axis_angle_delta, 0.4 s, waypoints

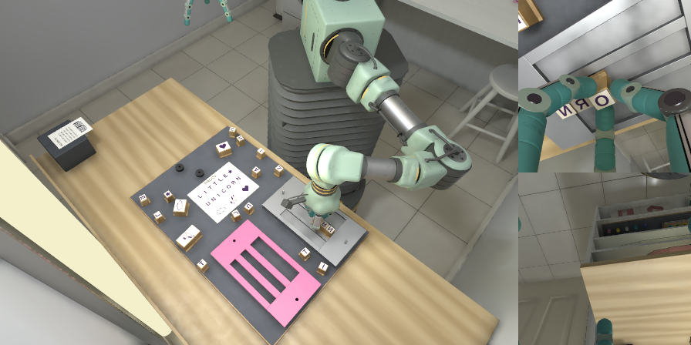R 423 -158 236, 0 0 -100, 0 100 0, 142, tips 0 -82 147, 71 41 147, -71 41 147. L 185 565 64, -2 1 -100, 64 -77 -2, 16, tips 0 14 146, 15 -8 147, -15 -8 147. Base. Camera 383 967 882, -6 -57 -82, -99 13 -1

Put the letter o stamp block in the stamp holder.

right position: 0.0 0.0 0.0; rotation: 0.75 -0.66 -0.01 0.1
left position: -0.1 0.2 -0.8; rotation: -0.28 0.15 0.95 0.4; gripper: 0.1; thumb: 0.0 -0.1 0.0; index: -0.8 0.2 -0.3; middle: 0.9 0.1 -0.4
